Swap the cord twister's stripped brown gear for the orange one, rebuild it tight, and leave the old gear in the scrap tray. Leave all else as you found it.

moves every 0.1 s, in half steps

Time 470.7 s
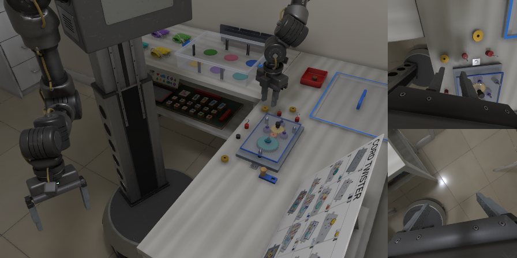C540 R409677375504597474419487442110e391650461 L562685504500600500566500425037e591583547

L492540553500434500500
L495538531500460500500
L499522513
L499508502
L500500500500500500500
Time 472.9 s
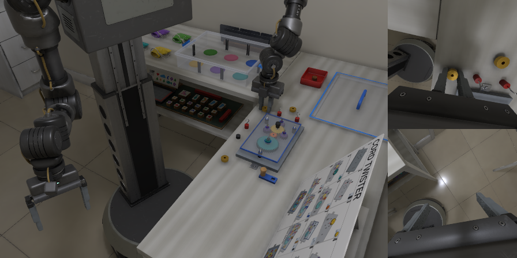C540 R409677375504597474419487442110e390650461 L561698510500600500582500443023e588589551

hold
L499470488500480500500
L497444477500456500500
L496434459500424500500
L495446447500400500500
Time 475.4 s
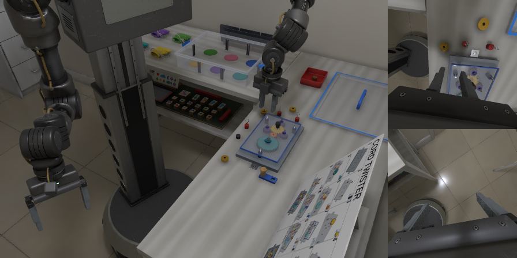C540 R409677375504597474419487442110e391649461 L559683492500600497570498429036e591586538

L498500514486606498500
L499498513482606496500e494480557
L499498513478606495500e493474560
L499498513475606493500
L499498513472604490500
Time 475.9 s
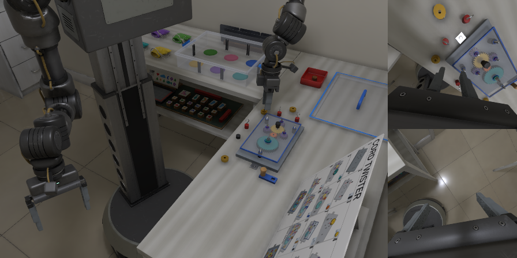C540 R409677375504597474419488442110e391649461 L559683496494598483490482402036e590582552

L500498511467602485500
L500498511464600482500
L500498511461598478500
L500498511457596474500
L497498512453594468500
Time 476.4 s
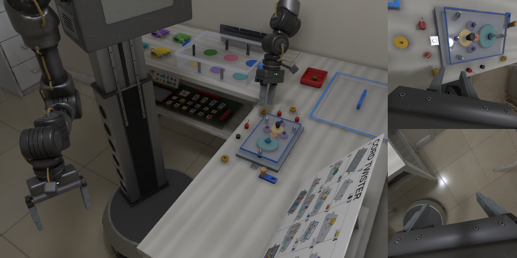C540 R409677375504597474419488442110e391649461 L559683498487591460420466450036e586576567

L498500514450590465500
L498502514445586460500
L498506514439578460500
L498516514432564461500
L499528517431550467500e488564488
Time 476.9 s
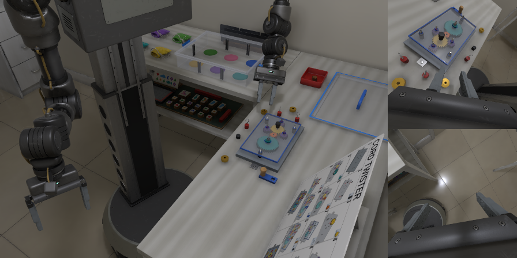C540 R409677375504597474419488442110e391649461 L558685502477568430403490522036e582577574

L499542517445530480500e486580476
L498546510466512493500
L497532503484502502500
L498514499
hold
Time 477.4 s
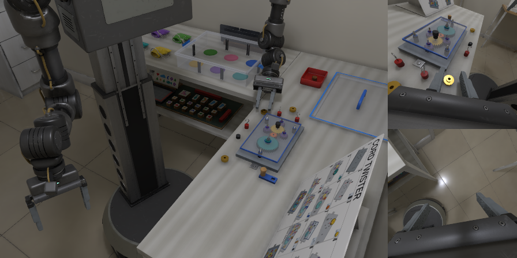C540 R409677375503597474419487442110e391649461 L558692504473553420405500532036e579591570

hold
hold
L505506502
L510510507
L508516506
L504520502
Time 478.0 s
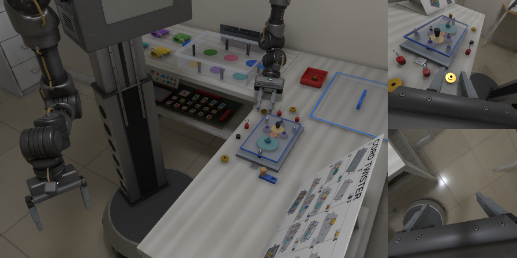C540 R409677375504597474419487442110e391649461 L559694505473553420405500532036e579593570

L501518498
L501512498
L500504500
hold
L500500500500500500464
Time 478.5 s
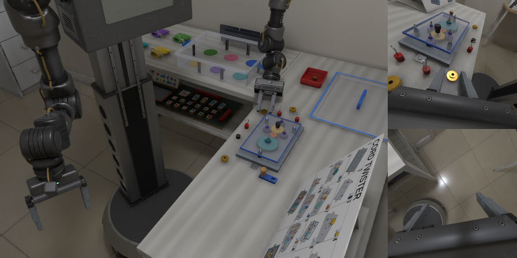C540 R409677375504597474419487442110e391649461 L559696504473553420405500532036e578595569

hold
hold
hold
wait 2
L500494500
L499488502503500499500
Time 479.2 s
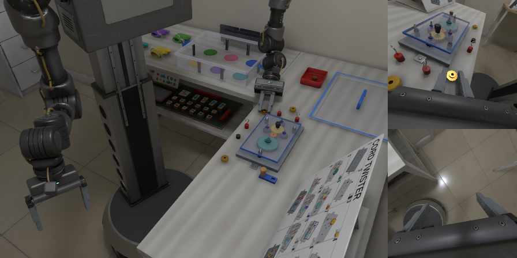C540 R409677375503597474419487442110e391649461 L560696504473553420405500532024e578595569

L504480506510500491500
L508476512521502483500
L514480524535506472500
L515490531547510464500
L517498536554512458500
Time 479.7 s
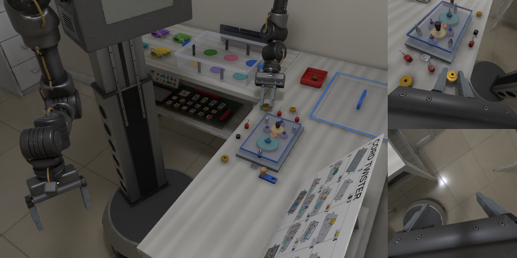C540 R409677375503597474419487442110e390649461 L562692508482572433407510536024e582581572

L519502537555514459500
L518504539556514462500
L520504539560514463500
L520504539562514464500
L520504538561514466500
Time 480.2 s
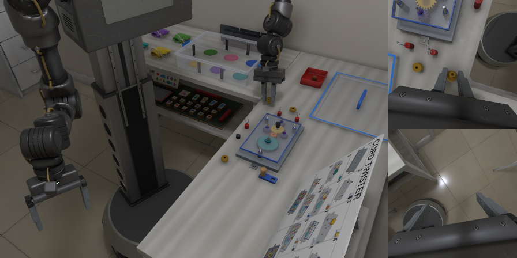C540 R409677376503597474419487442110e390649461 L566693518505597475417518553024e584576571

L520504539562514469500e529542416
L520504539564514469500e535558378
L521504536563514471500e532570339
L522504529560512474500e519576316
L521508522552508477500e501570321
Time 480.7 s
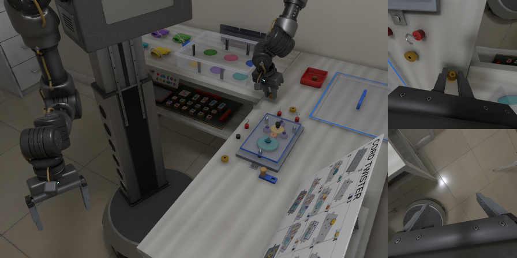C540 R409677376503597474419487442110e390649461 L571694527529593521429507570024e590589543

L514514517541504481500e488558350
L506512511524500486500
hold
L498502504
hold
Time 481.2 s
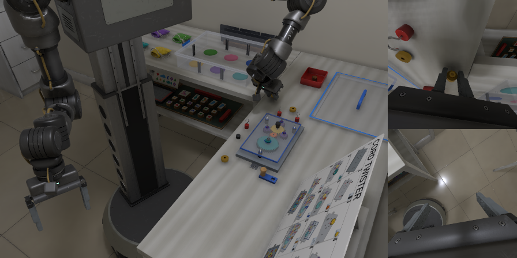C540 R409677375503597474419487442110e390649461 L573695529538585536431501572024e588597523

hold
L500504500502500501500
L500508500e500498485
L500510500e500498480
Le501496483
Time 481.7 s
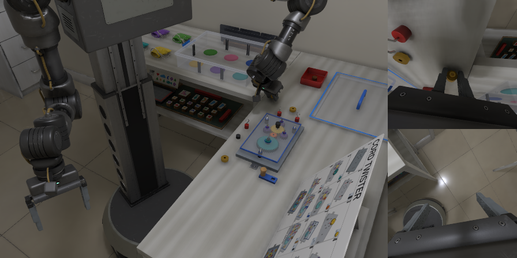C540 R409677375504597474419487442110e390649461 L573697529538585537431500572024e588596521

L498504499
hold
hold
L500500500
L500500500500500500518
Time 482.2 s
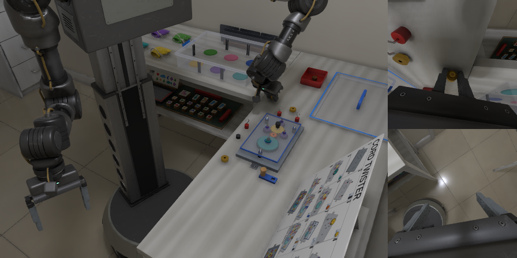C540 R409677375504597474419487442110e391649461 L573697529538585537431500572024e588596520

hold
hold
hold
L499500502497500503500
L499496502487498514500
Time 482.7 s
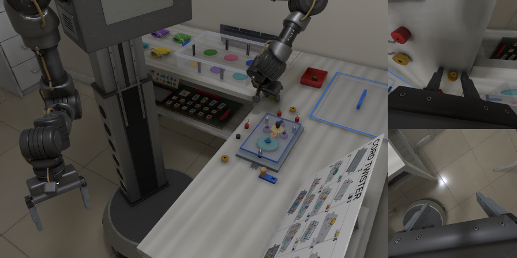C540 R409677375504597474419487442110e390649461 L573697529537586536431500572042e588596521

L498494504475498526500
L498492504461498538500e513414683
L499492502454500545500e491410702
L503490499448500549500e474412681
L504490495444502552500
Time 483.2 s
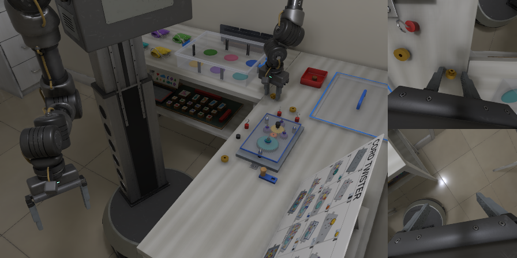C540 R409677376504597474419487442110e391649461 L572696530504600506430498571042e590579557

L505492494441502553500
L503492493441500553500
L502494496444500552500
L503496499444500552500
L503498499447500551500
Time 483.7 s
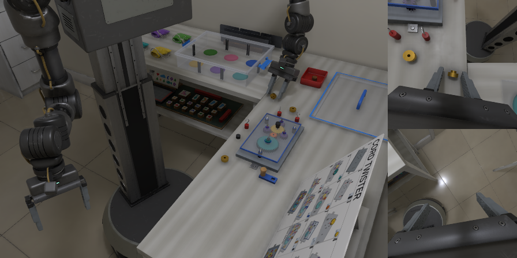C540 R409677376504597474419487442110e391649461 L573695529462585463430500572042e585573571

L503498499450500548500
L500498500457500542500
L497500501465500535500
L496500500478500521500
L496500500
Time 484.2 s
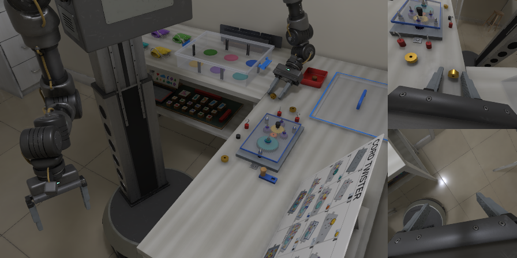C540 R409677376503597474419487442110e391649461 L573695529441557443430500572042e582589566

hold
hold
hold
L497504503
L496508505
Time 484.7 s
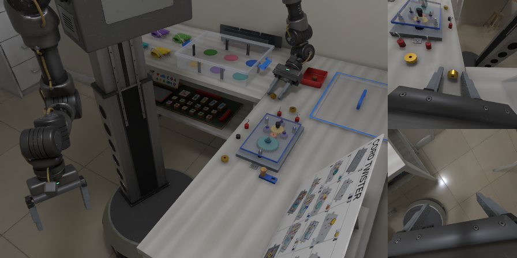C540 R409677375503597474419487442110e391649461 L573695529441557443430500572042e582590567

L494508504
L497506501
hold
hold
hold
L500500500500500500460
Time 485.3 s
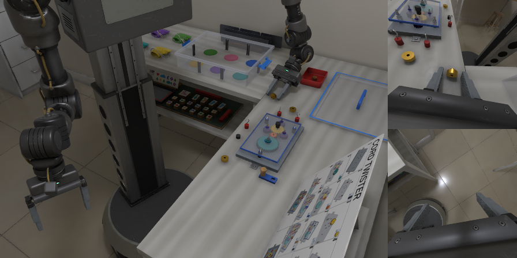C540 R409677375503597474419487442110e391649461 L572696530441557443430500572042e581591566

L500500500500500500460
L500500500500500500460
L500500500500500500462
hold
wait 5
L500496500
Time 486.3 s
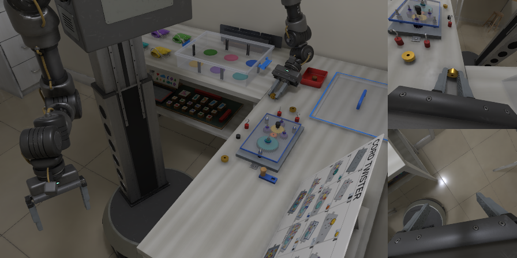C540 R409677375504597474419487442110e391649461 L572696530441557443430500572023e581591566

L501490498503500497500
L501488498513500486500
L500490496527500475500
L498492499539500461500
L498492499549500454500
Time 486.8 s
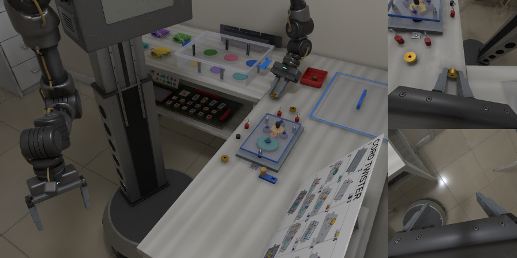C540 R409677375503597474419487442110e390649461 L573695529452573452430500571023e585579568

L497494501553502449500e505440518
L497498501556502448500
L500500500557502446500
L503502499555500446500
L503502499555500446500e533538412
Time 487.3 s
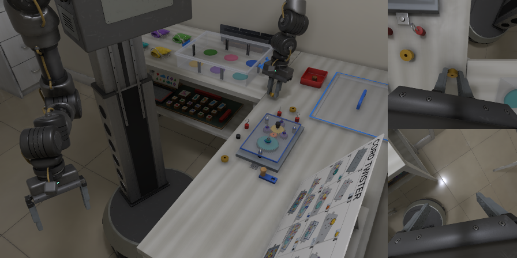C540 R409677376503597474419487442110e390649461 L572694529495600496430499572023e587572567

L501504498555500446500
L503506497555500446500
L502508495551500448500
L503510493544500456500
L501510492534500463500
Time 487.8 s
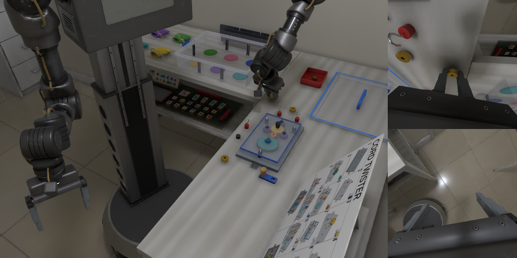C540 R409677375503597474419487442110e390649461 L572695529532589532431499572023e590591528

L499510497521500477500e466560389
L497510501e481526439
L498510504503498497500e493504471
Le497500483
hold
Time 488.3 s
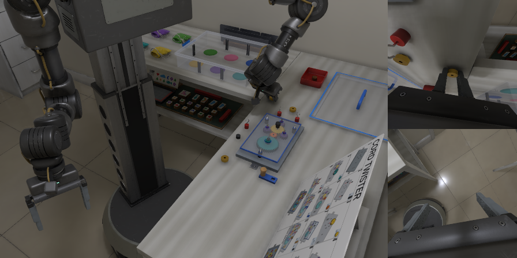C540 R409677376503597474419487442110e391649461 L573697529541582540431500572023e586598512

L498502499
hold
hold
L499502502500500500514
hold
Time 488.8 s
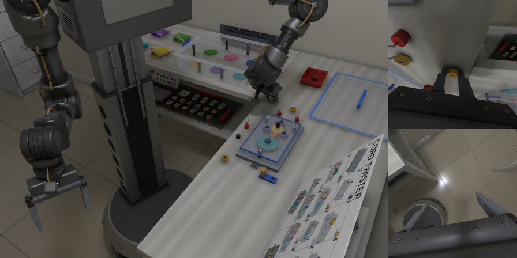C540 R409677375504597474419487442110e390649461 L572697529541582540431500572034e586598512

hold
hold
L500498500497500501500
L500486500492500508500
L500472500482496516500
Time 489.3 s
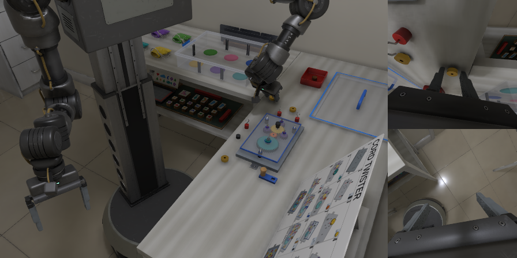C540 R409677375503597474419487442110e390649461 L572696529540583539431500572037e587596514

L497470501463478525500
L496474500448458529500
L499482497442434522500e497414709
L502488495450418515500
L502494495460406511500
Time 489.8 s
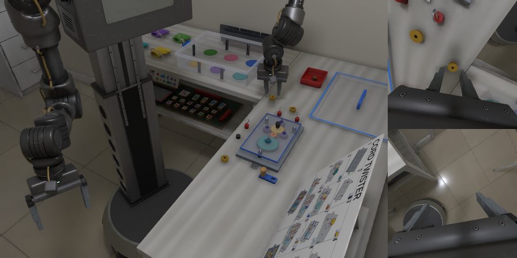C540 R409677376504597474419487442110e391649461 L572691529512599512405507531037e591577552

L501496494468400508500
L499498497477398507500
L500500500483398508500
L500500500489396506500
L500500500492398503500
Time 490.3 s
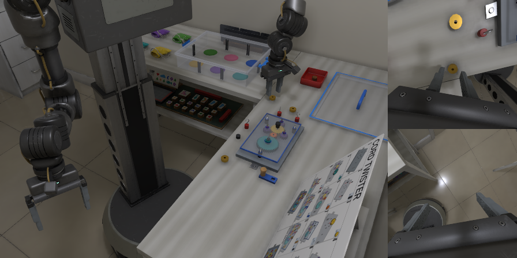C540 R409677376504597474419487442110e391649461 L572691528501600501415501447037e588573565

L499500497496396500500
L498500499499396502500
L500500500500396500500e501500498
L499500502500396500500
L500500500500396500500
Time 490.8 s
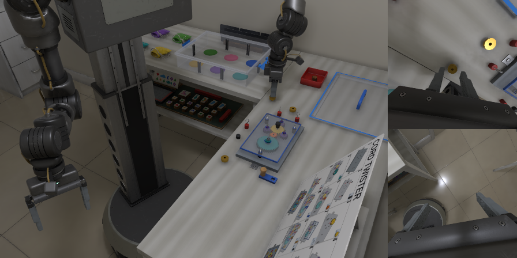C540 R409677375503597474419487442110e390649461 L572691528500600500487500401037e587573566

L500500500500396500500
L500500500500400500500
L500500500500404500500
L500498500500418500500
L500500500500432500500
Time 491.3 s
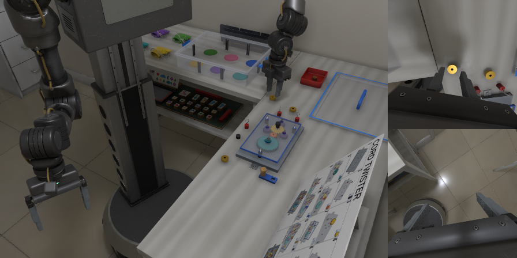C540 R409677375503597474419487442110e390649461 L572691528500600500556500417037e587573567

L500500500500460500500
hold
hold
hold
L498524499e506512481
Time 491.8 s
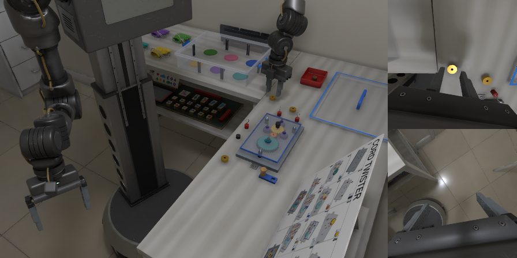C540 R409677375504597474419487442110e390649461 L572691528500600500569500428037e587574567

L496546498
L499544497500500500500
L500522500
hold
hold
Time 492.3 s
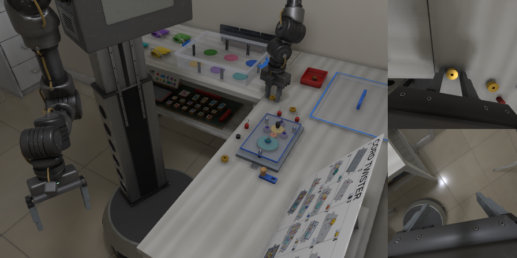C540 R409677375503597474419487442110e390649461 L572698528500600500569500428037e588578563

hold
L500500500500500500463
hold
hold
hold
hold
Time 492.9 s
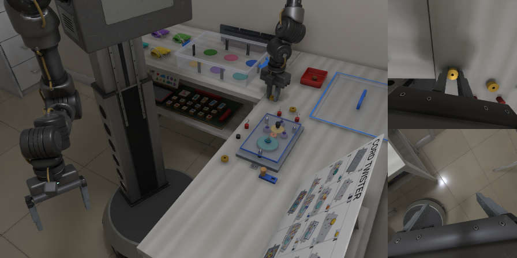C540 R409677375503597474419487442110e390649461 L572698528500600500570500428023e588578563

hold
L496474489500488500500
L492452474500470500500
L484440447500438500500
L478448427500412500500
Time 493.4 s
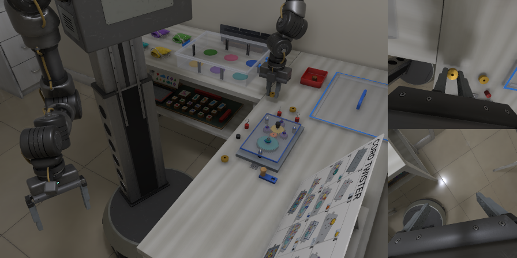C540 R409677376504597474419487442110e390649461 L570689521500600499587500450023e588575563

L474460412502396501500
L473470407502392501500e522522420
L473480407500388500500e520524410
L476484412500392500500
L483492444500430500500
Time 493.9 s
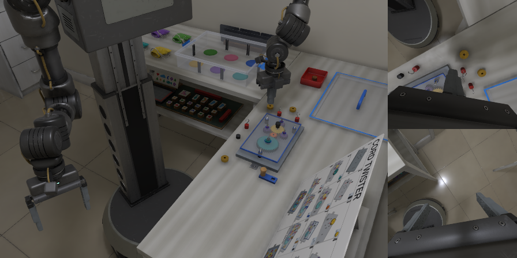C540 R409677375503597474419487442110e390649461 L563683500500600500594500535000e592580545

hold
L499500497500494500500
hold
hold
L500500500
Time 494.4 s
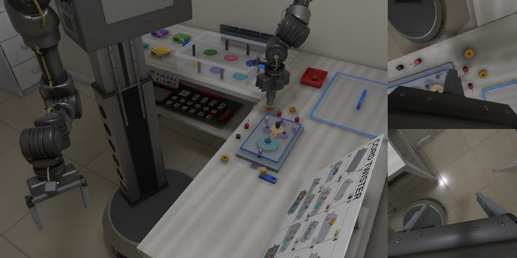C540 R409677376503597474419487442110e390649461 L563683499500600500591500541000e592581542

L501500507500500500537
L507502527
L514506548
L518516563
L517526560
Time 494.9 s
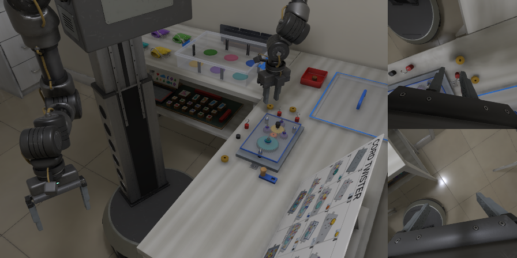C540 R409677376504597474419487442110e391649461 L565685508500600500591500541037e591579550

L513534545
L508534526
L503522512
hold
hold
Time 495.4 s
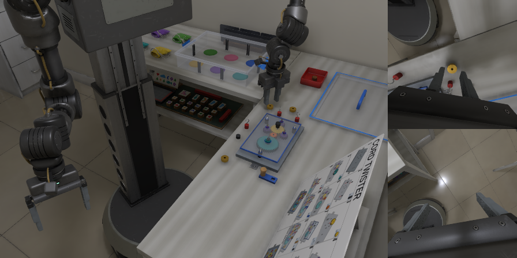C540 R409677375504597474419487442110e391649461 L567690513500600500591500541037e590580555

L498500499
hold
hold
hold
L500524500
L499546497
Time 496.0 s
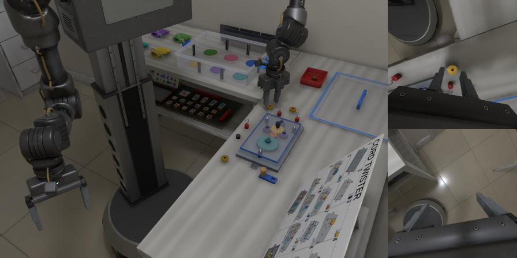C540 R409677375504597474419487442110e390649461 L567692512500600500591500541037e590581555

L498544499
L501524498
hold
L500500500
hold
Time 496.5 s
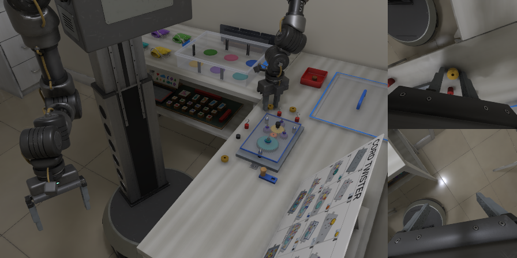C540 R409677375504597474419487442110e390649461 L567698512500600500591500541037e589585553

L500500500500500500463
L500500500
hold
hold
hold
hold
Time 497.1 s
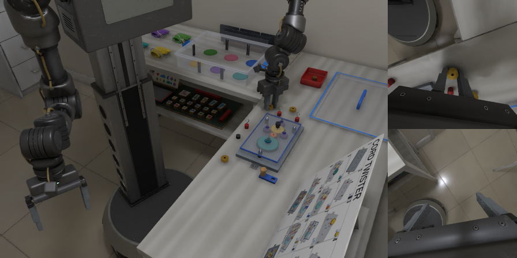C540 R409677375504597474419487442110e391649461 L567698512500600500591500541024e589585553

hold
hold
L498472490500494500500
L495444478500488500500
L486428452500472500500e516476470
L478434427500456500500
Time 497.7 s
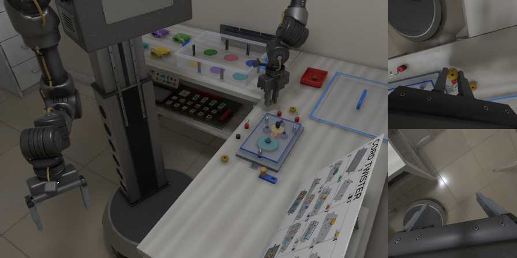C540 R409677376503597474419487442110e390649461 L565688506500600499585500552024e590581552

L472452405502446501500
L473472398502442501500
L475498414502450501500
L482514437500462500500
L489516466500478500500
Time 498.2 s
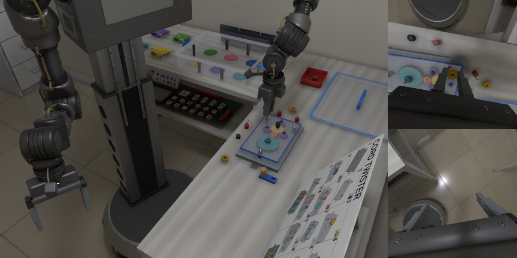C540 R409677375503597474419487442110e390649461 L559685487500600501559500581024e592586531

hold
hold
hold
hold
L500500500
L500502500
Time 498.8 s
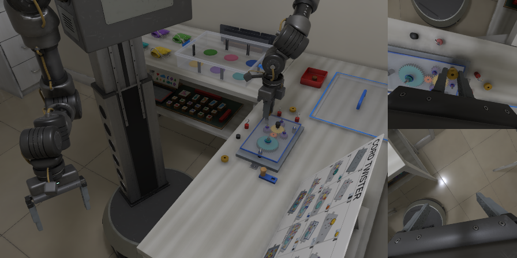C540 R409677375504597474419487442110e390649461 L559685486500600500557500582024e592587529

L500504500
L500508500
L500508500
L500510500
L499508502
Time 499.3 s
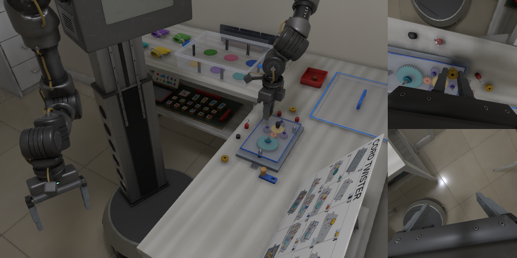C540 R409677375504597474419487442110e390649461 L559687486500600500557500582024e592588529

L499510502
hold
L500504500
L500500500
hold
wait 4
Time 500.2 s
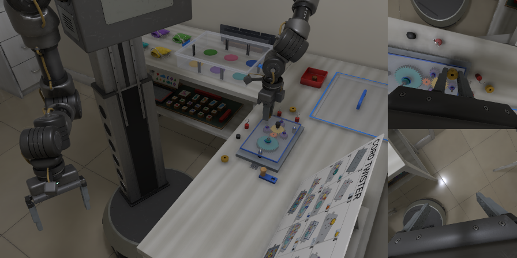C540 R409677375504597474419487442110e390649461 L559688486500600500557500582024e591588529

L500500500500550500500
L500500500500598500500
L500500500500628500500
L500500500500630500500e505488489
L500500500500632500500
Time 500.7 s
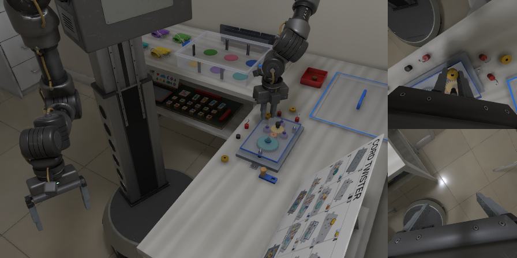C540 R409677375504597474419487442110e390649461 L559688486500600500599500512024e592587528

L500500500500632500500
L502500501500632500500
L502500501500630500500e504488491
L502500501500632500500
L502500501500632500500
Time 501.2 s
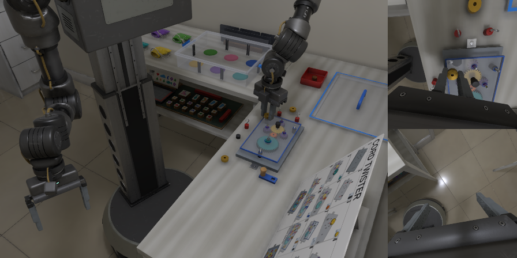C540 R409677375504597474419487442110e390649461 L559688486500600500555500417023e592585526

L502500501500632500500e504488491
L502500501500630500500
L503500499500632500500
L503500499500632500500
L503500499498634499500e503488488
